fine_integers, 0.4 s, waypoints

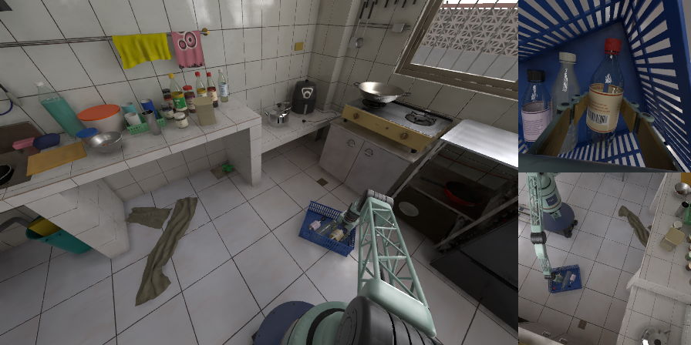R 704 -506 60, -5 8 -100, -85 -52 0, 77. Base. Head -4 44. Camera 62 204 1450, 72 -5 -69, -7 -100 0
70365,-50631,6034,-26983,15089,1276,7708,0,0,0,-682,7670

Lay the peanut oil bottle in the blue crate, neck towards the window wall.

70365,-50638,6049,-27026,14961,1159,9208,1,-3,-8,-679,7670
